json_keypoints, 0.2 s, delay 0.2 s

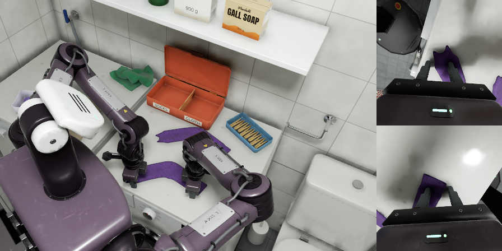R 467 32 14, 7 5 -100, -78 -62 -8, 45. L 332 200 14, 7 6 -100, 78 62 9, 45. Base. Camera -32 -420 1118, 47 47 -75, 75 -66 5
{"right": {"points": [458.6, 26.1, 134.0, 492.3, 52.1, 17.2, 441.7, 11.8, 11.7]}, "left": {"points": [323.9, 193.5, 134.0, 357.2, 220.5, 17.3, 306.7, 180.3, 11.7]}, "base": [0.0, 0.0, 0.000]}

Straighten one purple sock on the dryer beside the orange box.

{"right": {"points": [457.3, 25.8, 129.7, 475.5, 39.3, 11.2, 456.3, 24.0, 9.1]}, "left": {"points": [323.2, 193.9, 129.8, 341.0, 207.8, 11.3, 321.9, 192.5, 9.2]}}
